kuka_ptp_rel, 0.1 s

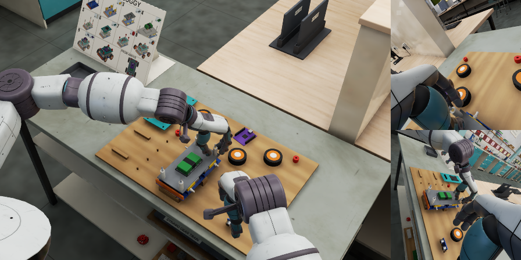R joints 146 72 -79 122 103 -73 9, 633 -250 990, 0 0 -100, 71 70 0, 85, tips 21 6 153, 34 110 155, 9 111 155. L joints 140 32 -95 96 73 -57 41, 868 -31 857, 5 -3 -100, -86 50 -6, 19, tips 21 -38 153, 34 -78 155, 9 -78 155. Torso joints 197. Base. Camera 111 -545 1905, 54 42 -72, 61 -79 0

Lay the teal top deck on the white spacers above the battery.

R: GRIP(84.4)
L: PTP_REL {A1 0.09, A2 -0.01, A3 0.12, A4 -0.04, A5 0.14, A6 -0.14, A7 -0.10}
L: GRIP(19.0)
